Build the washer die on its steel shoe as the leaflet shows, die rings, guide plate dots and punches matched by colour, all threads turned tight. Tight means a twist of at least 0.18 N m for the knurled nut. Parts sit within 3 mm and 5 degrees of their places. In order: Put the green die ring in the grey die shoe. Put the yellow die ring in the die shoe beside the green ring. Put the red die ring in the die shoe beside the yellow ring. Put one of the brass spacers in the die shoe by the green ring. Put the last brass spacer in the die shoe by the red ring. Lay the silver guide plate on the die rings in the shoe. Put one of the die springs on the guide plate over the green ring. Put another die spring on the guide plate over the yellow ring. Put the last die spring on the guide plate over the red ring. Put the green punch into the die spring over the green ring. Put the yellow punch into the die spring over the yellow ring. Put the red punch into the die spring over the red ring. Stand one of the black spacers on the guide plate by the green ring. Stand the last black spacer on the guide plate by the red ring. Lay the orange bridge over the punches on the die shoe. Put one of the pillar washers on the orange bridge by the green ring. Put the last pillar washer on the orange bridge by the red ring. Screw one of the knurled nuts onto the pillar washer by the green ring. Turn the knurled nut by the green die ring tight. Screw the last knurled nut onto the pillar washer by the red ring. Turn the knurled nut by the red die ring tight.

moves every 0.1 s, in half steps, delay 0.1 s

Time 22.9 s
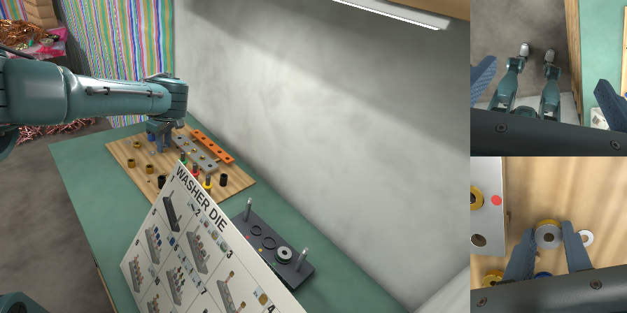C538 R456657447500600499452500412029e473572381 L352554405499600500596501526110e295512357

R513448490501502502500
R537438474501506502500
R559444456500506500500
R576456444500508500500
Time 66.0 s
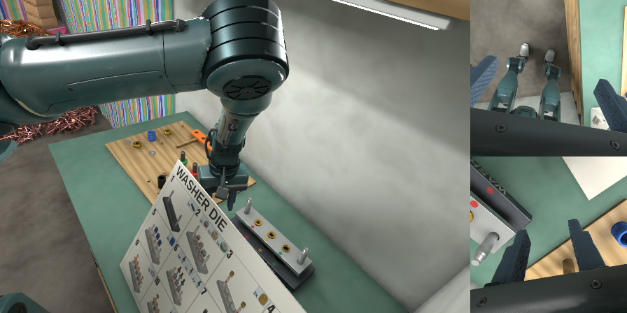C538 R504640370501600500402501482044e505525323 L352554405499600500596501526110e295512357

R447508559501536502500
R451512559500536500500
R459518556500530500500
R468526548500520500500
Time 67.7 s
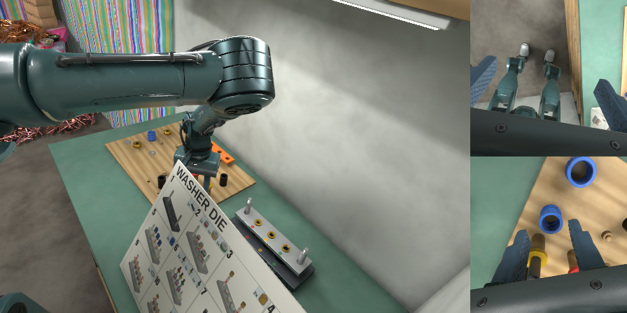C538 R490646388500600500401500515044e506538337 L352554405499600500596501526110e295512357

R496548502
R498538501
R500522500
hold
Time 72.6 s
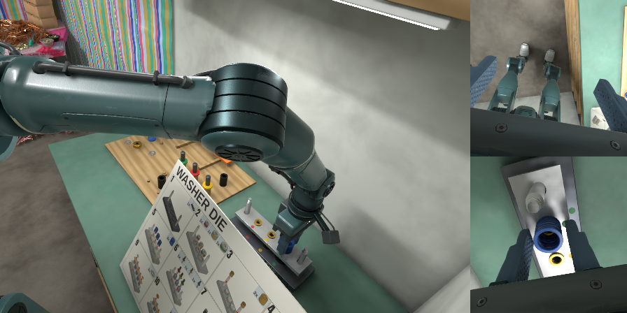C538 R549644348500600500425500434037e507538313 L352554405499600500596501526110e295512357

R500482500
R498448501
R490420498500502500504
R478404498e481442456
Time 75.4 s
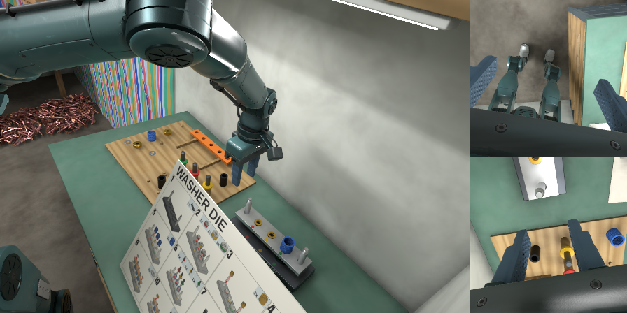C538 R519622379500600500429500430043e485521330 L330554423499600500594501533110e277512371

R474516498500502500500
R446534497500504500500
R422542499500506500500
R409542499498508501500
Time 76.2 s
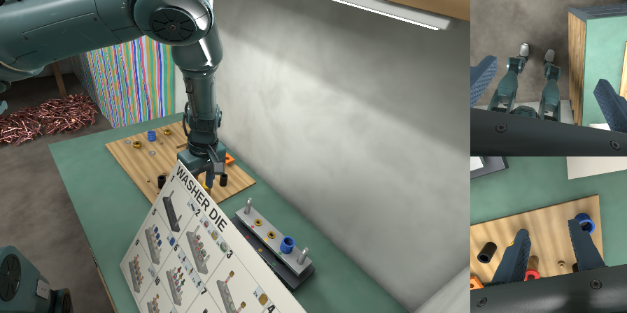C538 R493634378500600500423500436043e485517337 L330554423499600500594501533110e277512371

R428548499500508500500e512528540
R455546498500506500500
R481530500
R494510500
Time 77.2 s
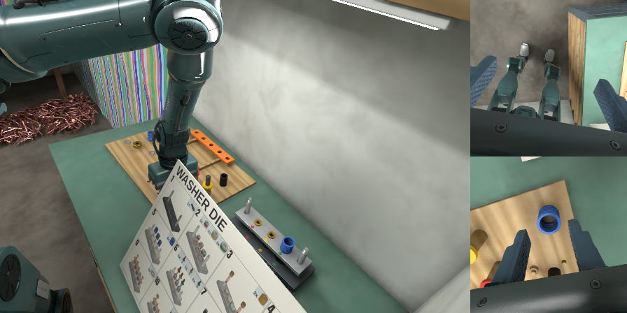C538 R476645378500600500420500440043e487523348 L330554423500600500594501533110e277512371

hold
hold
hold
R499524503
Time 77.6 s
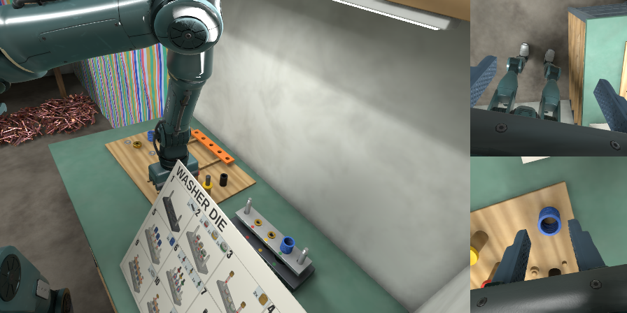C538 R477645377500600500420500441043e487522347 L330554423500600500594501533110e277512371

R497546503
R497548503
R499536503
R498520501
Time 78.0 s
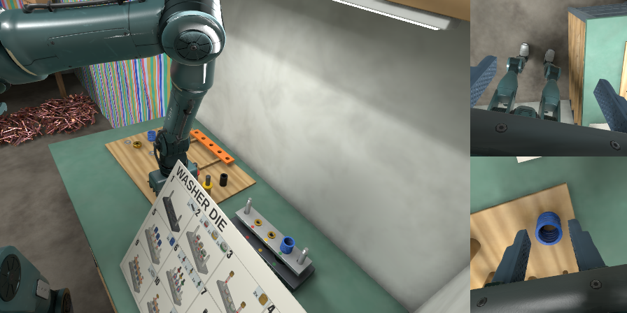C538 R476653378500600499420500440043e489528352 L330555423499600499594501533110e277512371

hold
hold
R500500500501500502476
hold
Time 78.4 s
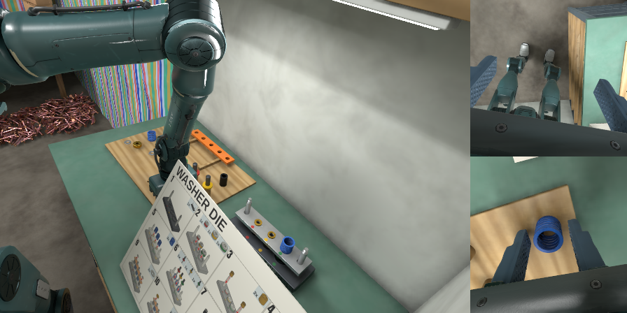C538 R476655378500600500420500441043e489530354 L330554423500600500594501533110e277512371

hold
hold
hold
hold
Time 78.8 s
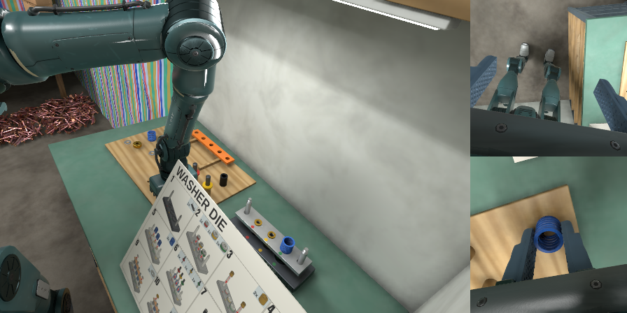C538 R476656378499600500420499441029e489530354 L330554423500600500594501533110e277512371

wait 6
R503472501
R510444503
R532428506499498498500
R556422510e484444453
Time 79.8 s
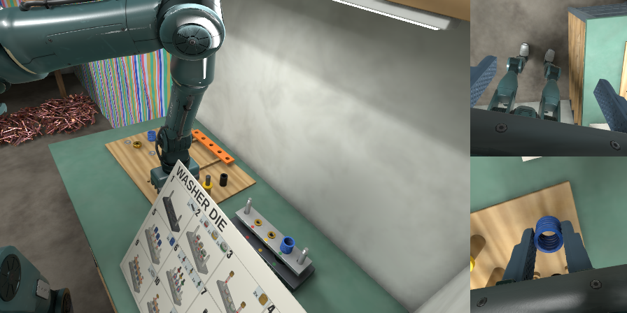C538 R477650378500600500420500441029e488525351 L330554423499600499594501533110e277512371

R579426509500496500500e485458444
R589434506e489478443
R595446499501496502500e493494449
R601456491500494500500e497508454
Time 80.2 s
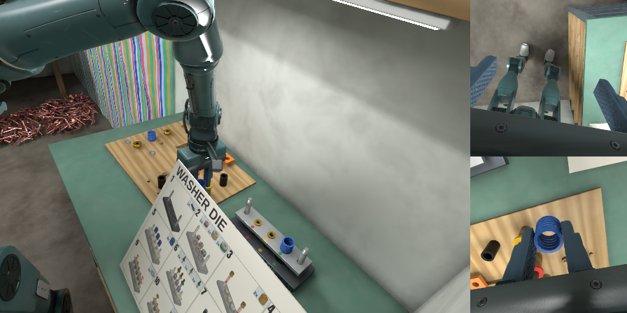C538 R495632380500600500421500439029e485516339 L330554423500600500594501533110e277512371

R603466480500494500500e502518461
R602476471500496500500e505526471
R603490461499496498500e507532478
R598504454499496498500
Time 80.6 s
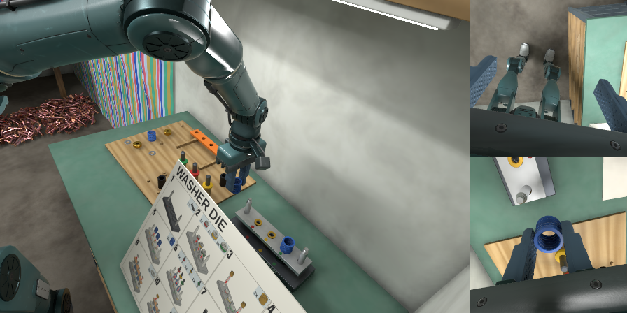C538 R515626377499600500423500436029e485520331 L330554423500600500594501533110e277512371

R591518444500496500500
R580530437500496500500
R560536440499496498500
R539536449
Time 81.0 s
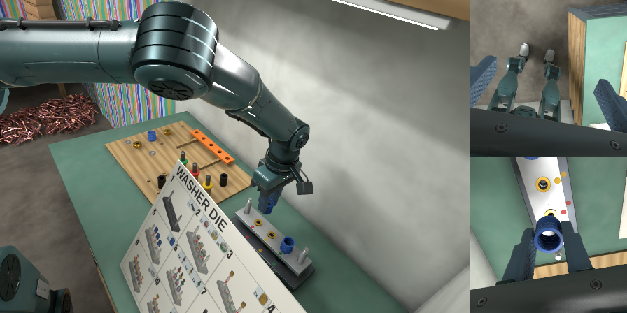C538 R535629365499600500425500434029e487530328 L330554423500600500594501533110e276512371

R519522470
hold
hold
hold
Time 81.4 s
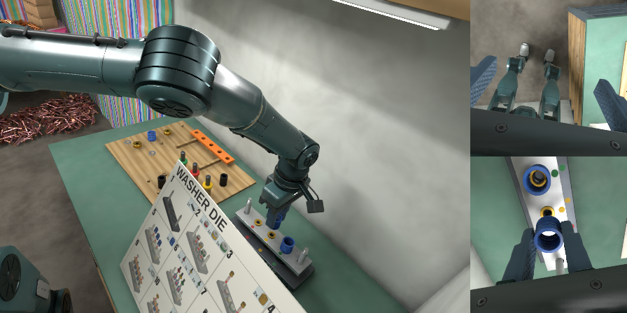C538 R540634358500600500425500433029e488535327 L330554423500600500594501533110e276512371

R502520499
R505540496
R504542499
R502532499
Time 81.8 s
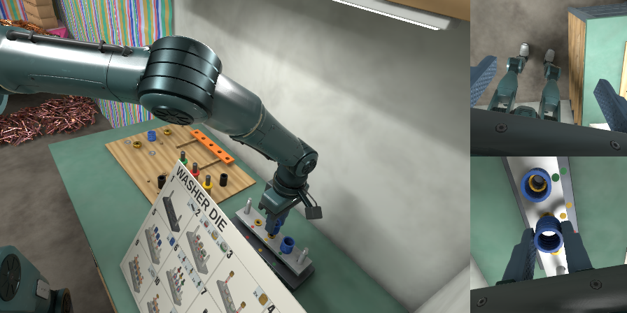C538 R541638357500600500425500434029e489538328 L330554423500600500594501533110e276512371

R500524500
R500518500
R500510500
hold
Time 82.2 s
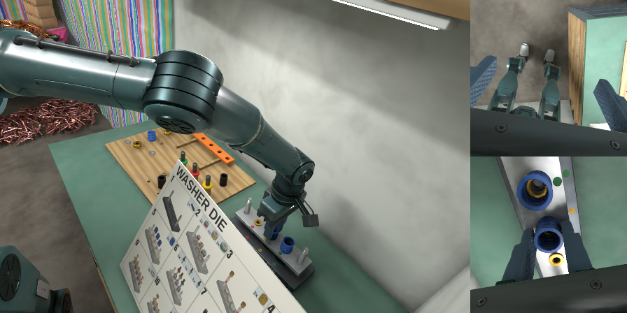C538 R541644357500600500425500433029e489542330 L330554423500600500594501533110e276512371

hold
R500504500500500500511
hold
hold
hold
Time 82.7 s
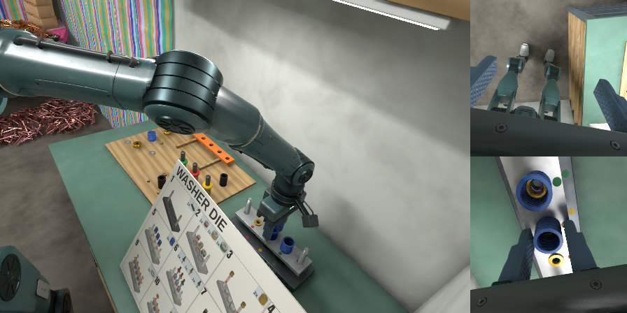C538 R541645357500600500425500433038e489543330 L330555423500600500594501533110e276512371

R500494500
R495470504
R487448513
R464450538
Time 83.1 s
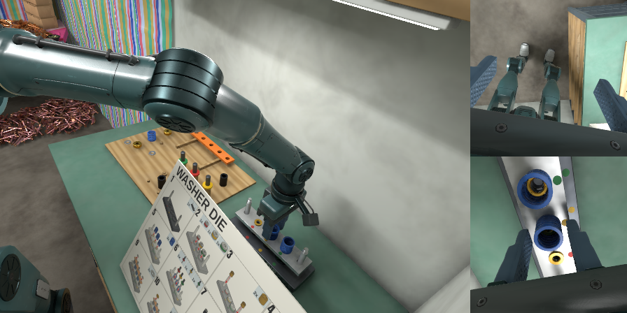C538 R541644358500600500425500433040e489540329 L330554423500600499594501533110e277512371

R441464562e495450510
R430478574e496458518
R427486578e498468526
R428494580
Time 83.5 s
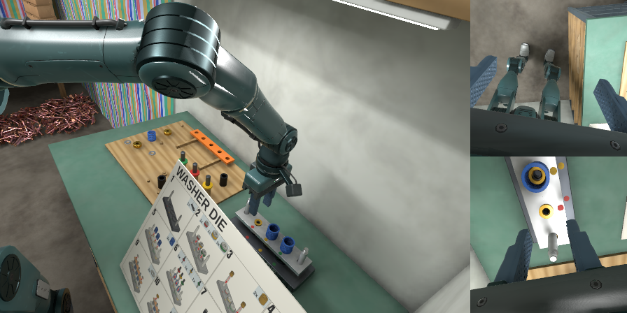C538 R530634369500600500425500434040e488529331 L330555423499600499594501533110e277512371

R427496578500500500504
R425498578
R427500578
R427500578
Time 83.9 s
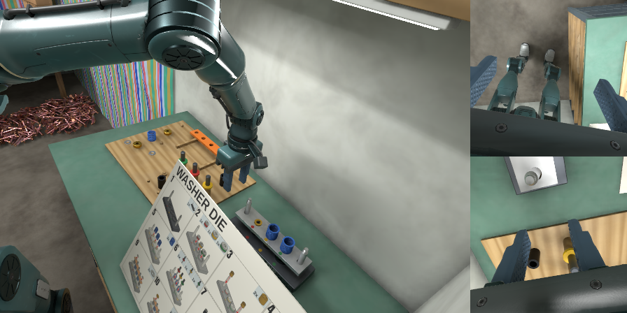C538 R513633386500600500425500433044e488524340 L330554423499600500594501533110e277512371

R427500578e503510539
R427500578e504520537
R427500578
R427500578
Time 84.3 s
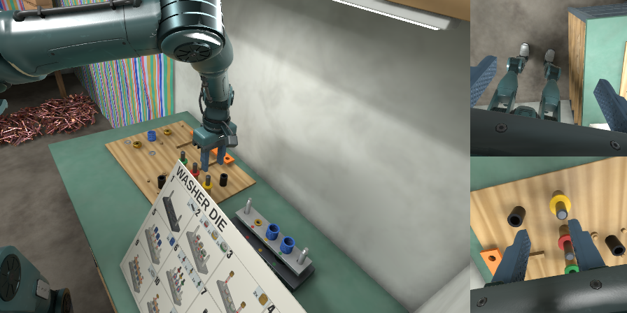C538 R497633403500600500425500433044e488526349 L330555423499600500594501533110e277512371

R427500578
R427500578
R427500578
R427500578
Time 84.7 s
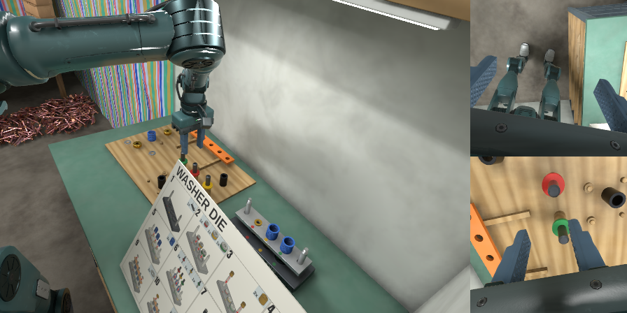C538 R483633418500600500425500434044e488534360 L330554423499600500594501533110e277512371

R427500578
R427502578
R427506578
R427512576
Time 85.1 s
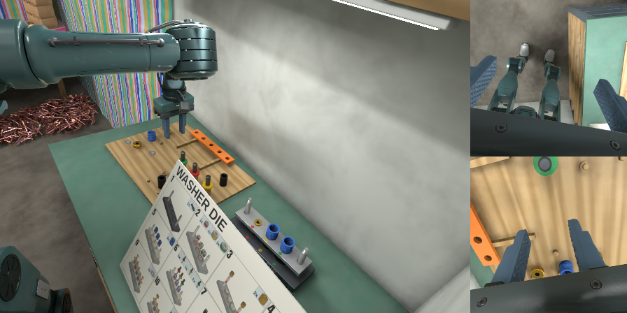C538 R465633437500600500425500433044e486545373 L330554423499600500594501533110e277512371

R428518575
R430528574e450550570
R435538569
R450544553
